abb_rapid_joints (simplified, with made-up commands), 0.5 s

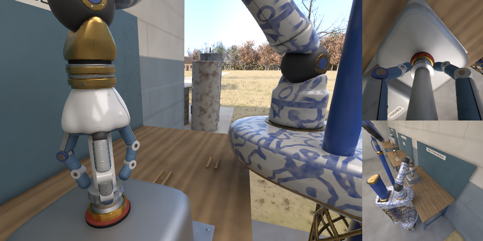R joints -63 43 21 85 -17 55 -131, 180 518 176, 0 0 -100, -77 -64 0, 52, tips 0 -34 146, 29 17 146, -29 17 147. Torso joints 580. Base. Camera -91 616 349, 69 -67 -27, -70 -72 0
MoveAbsJ [-63.3,42.9,20.6,85.0,-16.8,55.3,-131.2], v10, fine, tool0;
g_MoveTo 51.7;
Set_thumb [0.0,-34.0,146.1];
Set_index [29.3,16.7,146.4];
Set_middle [-29.3,16.9,146.5];
Set_torso [580.3];
Set_base [0.0,0.0,0.0];

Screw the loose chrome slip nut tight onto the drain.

MoveAbsJ [-62.5,43.1,21.8,85.0,-17.8,55.4,-135.3], v10, fine, tool0;
g_MoveTo 33.1;
Set_thumb [0.0,-30.9,145.4];
Set_index [24.7,14.3,145.5];
Set_middle [-24.6,14.0,145.8];
Set_base [-0.1,-0.1,0.0];
